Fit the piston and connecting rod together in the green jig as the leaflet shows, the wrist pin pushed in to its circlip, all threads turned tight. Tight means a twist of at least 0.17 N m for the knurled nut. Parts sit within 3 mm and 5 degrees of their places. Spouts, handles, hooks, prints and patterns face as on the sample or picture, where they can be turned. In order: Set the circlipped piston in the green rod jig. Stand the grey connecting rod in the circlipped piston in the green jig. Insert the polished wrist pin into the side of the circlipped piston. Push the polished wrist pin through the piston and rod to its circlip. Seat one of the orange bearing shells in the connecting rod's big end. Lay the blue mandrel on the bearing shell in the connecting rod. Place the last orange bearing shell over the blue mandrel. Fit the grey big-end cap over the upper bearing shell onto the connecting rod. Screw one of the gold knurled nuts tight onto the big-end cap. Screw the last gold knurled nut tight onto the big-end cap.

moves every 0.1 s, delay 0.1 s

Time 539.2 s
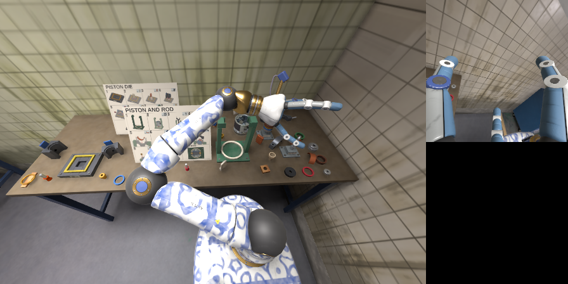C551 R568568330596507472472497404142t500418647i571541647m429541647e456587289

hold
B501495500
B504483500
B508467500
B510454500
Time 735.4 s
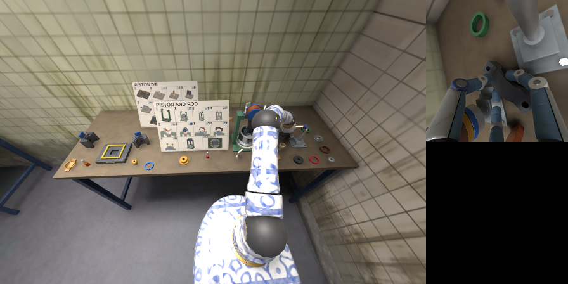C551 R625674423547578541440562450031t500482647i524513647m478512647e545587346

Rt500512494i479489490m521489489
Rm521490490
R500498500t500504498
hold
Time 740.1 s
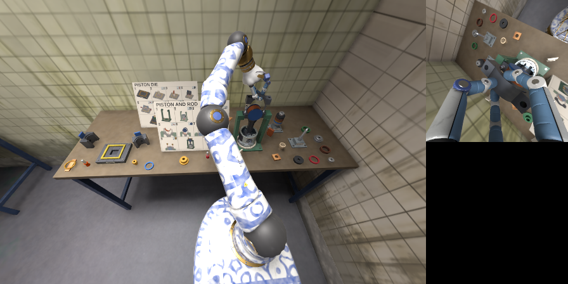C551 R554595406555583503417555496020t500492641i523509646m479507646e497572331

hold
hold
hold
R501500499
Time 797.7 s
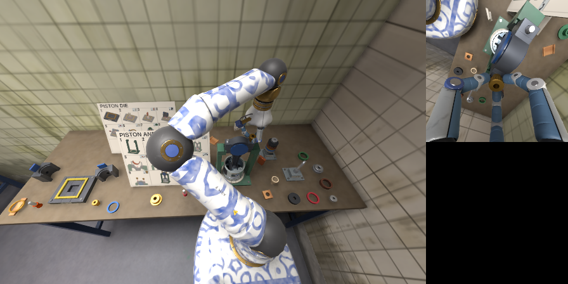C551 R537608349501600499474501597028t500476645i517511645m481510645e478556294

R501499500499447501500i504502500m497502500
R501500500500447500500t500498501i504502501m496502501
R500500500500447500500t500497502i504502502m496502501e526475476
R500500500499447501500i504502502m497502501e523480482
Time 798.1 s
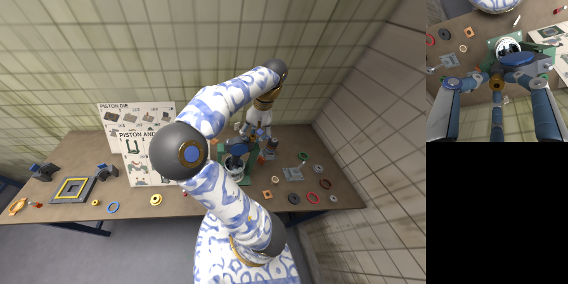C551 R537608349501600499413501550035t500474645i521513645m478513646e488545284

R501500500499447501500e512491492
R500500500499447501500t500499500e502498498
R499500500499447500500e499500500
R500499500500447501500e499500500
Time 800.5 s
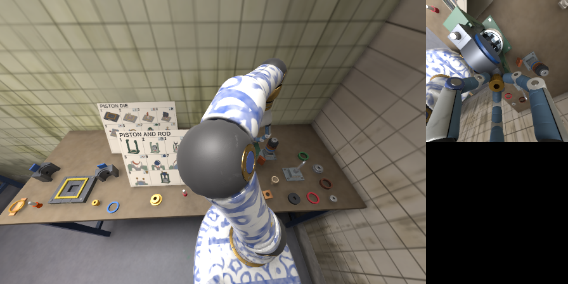C551 R537608349502600499591499542028t500477646i518510645m481511645e499538277

Rt500514494i483490491m517490491
Rt500514494i483490491m517490491
Rt500513494i483490491m517490491
hold
Ri484491491
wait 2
R500499500500522500500t500518491i478487485m523487485
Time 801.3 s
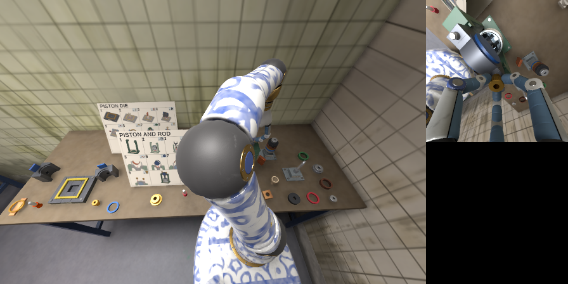C551 R537608349502600499591499542021t500480645i515509645m484509645e498538278

R500499500501544499500t500519490i476486484m524486484
R499499500501552499500t500520490m524486484
R499499500501553499500
R500499500501553499500
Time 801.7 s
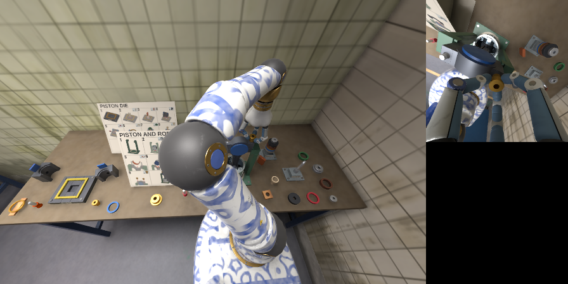C551 R537608349502600499599498483020t500481645i515508645m485510645e487546285

R499499500501553499500
R499499500501553499500e478528526
R500499501501553499500i474487483m523484484
R499499501501553499500
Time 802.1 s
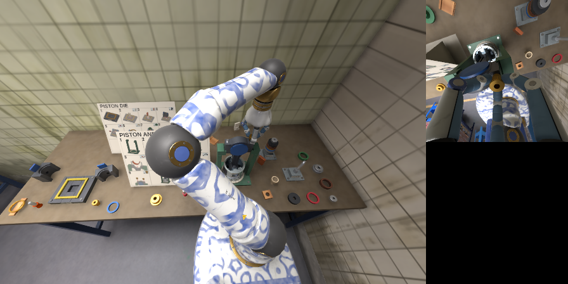C551 R537608349502600499558498419020t500482645i516508645m485510645e477558295

R500499500501553500500
R500499501500553500500e494518517
R499499501500553499500e498507507
R499499501501553499500e499501501
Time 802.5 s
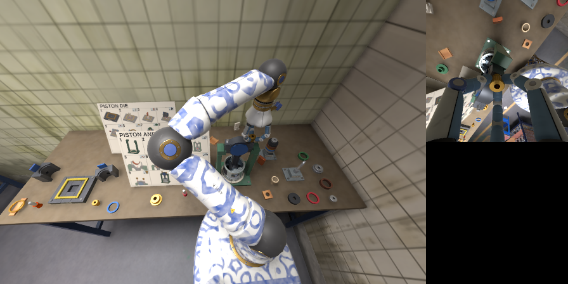C551 R537608349501600498484498401020t500482645i515509645m485510645e474565302

R499499501501553499500e501497498
R500499501501553499500e500500500
R500499501501553499500e500500500
R499499501501553499500t500518490i474487482m523483483e500500500
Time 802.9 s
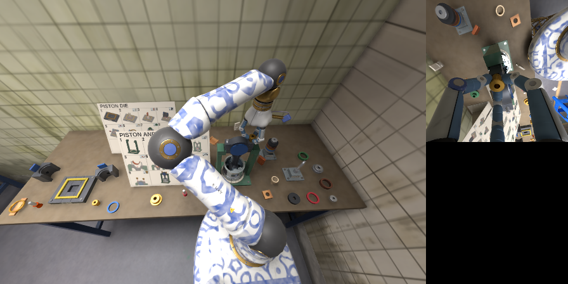C551 R537608349501600499419500441020t500482645i516509645m485510645e474565302

R500499501501553500500e501499499
R500499501501553500500e501498499
R500499501500553499500e500499499
R500499501500553499500e500498498
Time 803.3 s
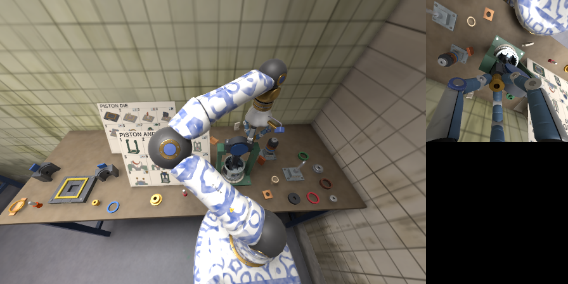C551 R537608349500600499401501516020t500481645i516508645m485510644e474565302

R500499500501553499500e500500500
R500499500501553499500i474489483m522484484e500499499
R500499500501553499500e500500500
R500499500501553500500e501499500
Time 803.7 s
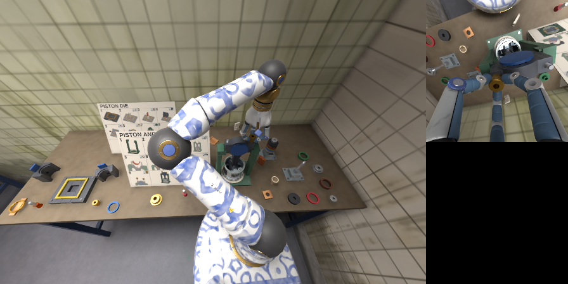C551 R537608349501600499441501581020t500481645i515508645m485509644e473566302

R500499500501554500500e501498499
R500499500500554499500e501499499
R500499500500550499500e499504504
R500499500501531500500
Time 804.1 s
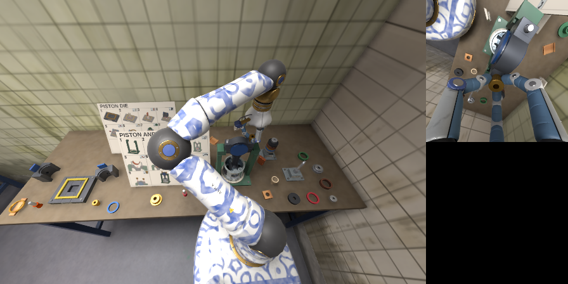C551 R537608349502600499515501599020t500481645i514509645m484509645e473566302

R500499500501512500500
R500499499500502500500
hold
hold
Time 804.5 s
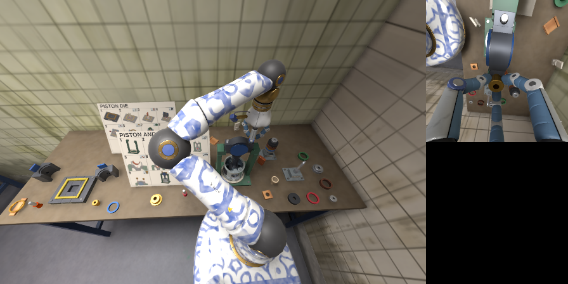C551 R537608349501600499533500594020t500481645i514509645m484509645e473567303

hold
hold
R500498499i476487484m525485483
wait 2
Rt500515493i481490489m519488489
Rt500505498i493496497m507496497
Rt500499500i501500500m499500500
Rt500499500i501500500m499500500
Rt500498499i501501499m499500499
Ri500500499
R500500500500496500500t500498500i501500499m499500499
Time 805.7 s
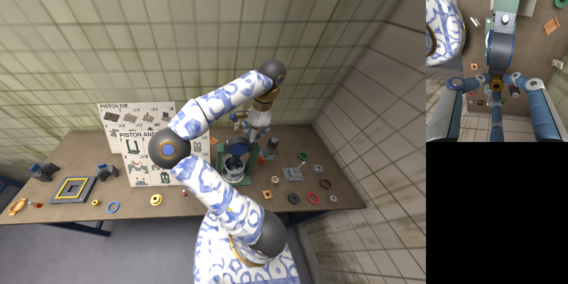C551 R537608349501600499533500594026t500479645i517511645m481510645e473567303

R500500500500478500500t500496501i506503500m495503500
R500500499499459501500t500495501i507503501m494504501
R501499499499449501500t500495501
R501499500499447501500i504502501e516471475
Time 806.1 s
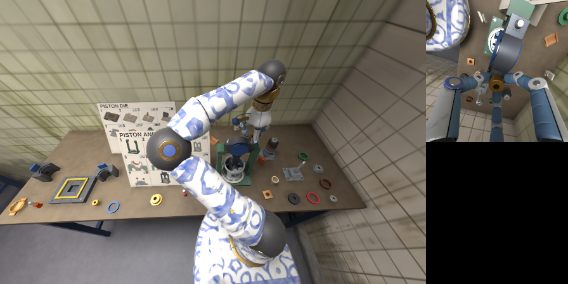C551 R537608348501600499493501600036t500474646i522513645m477513645e476559297

R500500500499447500500t500498501m499501501
R500500500500447500500
R500500500499447501500i501500501e524473476
R500500500499447501500
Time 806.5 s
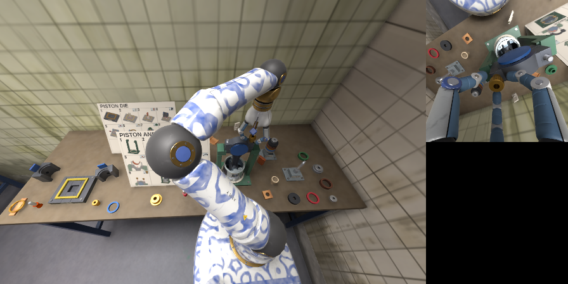C551 R537608349501600499425501566041t500472647i524514646m475514646e485548286

R501499500499447501500e522482483
R500499500500448501500e511492492
R500500500500447501500e503498498
R500500500499447500500e500500500
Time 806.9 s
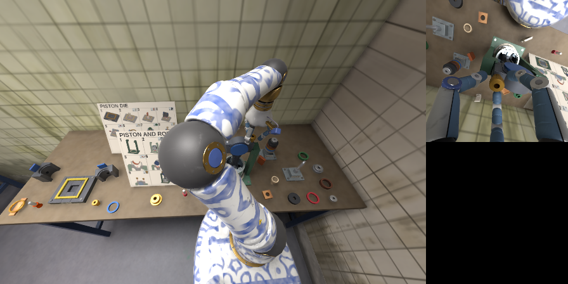C551 R537608349500600499400500494041t500472647i525514647m475514647e491543282

R500500500499447500500e499500500
R500500500499447501500e499500500
R500500500499447501500e499501500
R500500500499447501500e499501500
